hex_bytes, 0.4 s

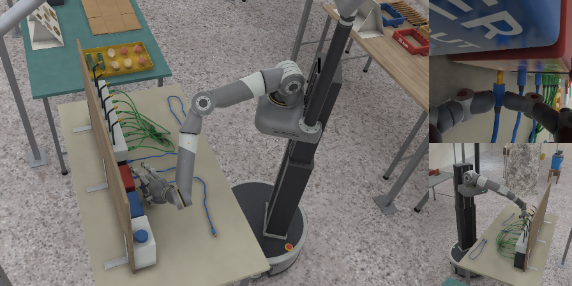R -184 1594 1180, -65 52 55, -23 -83 51, 7, tips 0 -18 158, 30 94 176, 0 12 161, -30 94 176. Base. Camera 2454, 7 73 68, 100 -9 0

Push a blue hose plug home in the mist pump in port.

8647FF82C800800800FFF8008237F18008008008007D97D9800800800800800800
